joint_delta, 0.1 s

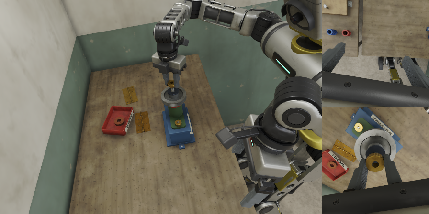R joints 104 42 -88 102 -78 99 -165, 432 -168 1038, 0 0 -100, -72 70 0, 31. L joints -12 119 40 108 -59 88 -160, 387 310 1168, 27 -7 -96, -26 -96 0, 110. Torso joints 390. Base. Camera 542 541 1648, -5 -70 -71, -97 21 -14

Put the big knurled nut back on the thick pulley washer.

R497501499502497497502490 B500500500
